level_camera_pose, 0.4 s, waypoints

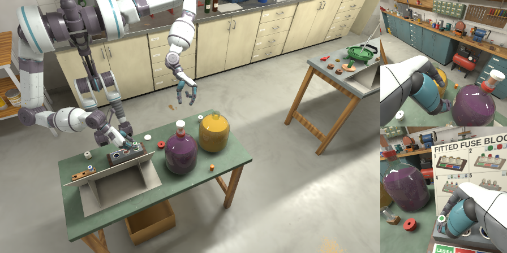R -318 1076 846, 59 76 25, 36 3 -93, 7, tips 22 37 153, 24 74 155, 9 55 80. L -14 880 1003, -13 75 -65, -98 1 20, 23, tips 21 -27 154, 22 -88 155, 8 -54 93. Base. Camera 1185, 1 74 68, 100 -1 0
R420769461559576525536503407007t500500500i500500500m500500500 L496720501487575435402501520023t500500500i500500500m500500500 B500500500

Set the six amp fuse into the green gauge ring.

R420774462559576526536503407000t501513497i502489496m500501499 L496720501487575435402501521024m501500499
